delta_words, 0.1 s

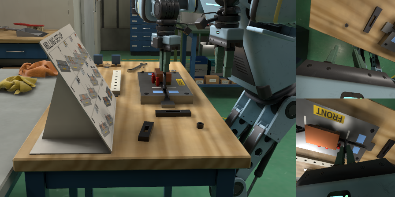R 64 270 1243, 0 100 0, 56 0 -83, 8. L 212 212 955, 0 100 0, -24 0 97, 44. Base. Camera 375, 1 30 95, 100 -2 0

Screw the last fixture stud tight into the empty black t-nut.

R down 1 cw 10 close 8 L right 0 B500500500
